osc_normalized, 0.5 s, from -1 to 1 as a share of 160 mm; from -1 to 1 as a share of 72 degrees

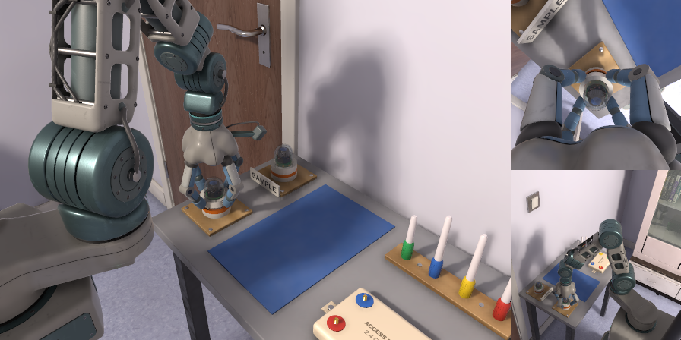R 466 58 50, 0 0 -100, -100 -10 0, 55, tips 0 -36 158, 37 0 157, 0 38 157, -37 0 157. Camera 75 -551 591, 52 64 -56, 75 -66 -4

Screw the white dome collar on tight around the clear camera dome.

[-0.005, -0.004, -0.015, 0.001, 0.001, -0.541, 0.50, 0.000, 0.000, 0.000, 0.000, 0.000, 0.000, 0.000, 0.000, 0.000, 0.000, 0.000, 0.000]
